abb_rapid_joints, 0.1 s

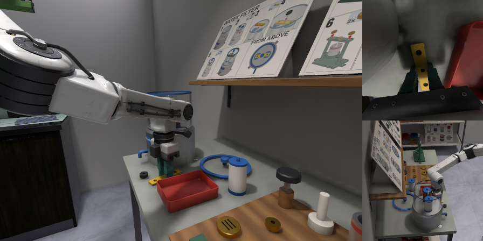R joints 68 58 -101 81 -121 76 12, 763 -135 13, 0 0 -100, 13 -99 0, 25. Torso joints 519. Camera 522 -630 321, 52 83 -22, 84 -53 -3
MoveAbsJ [68.3,57.5,-100.9,81.2,-121.3,76.3,12.3], vmax, fine, tool0;
g_MoveTo 25.3;
Set_torso [519.3];

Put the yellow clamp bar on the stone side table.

g_MoveTo 39.3;
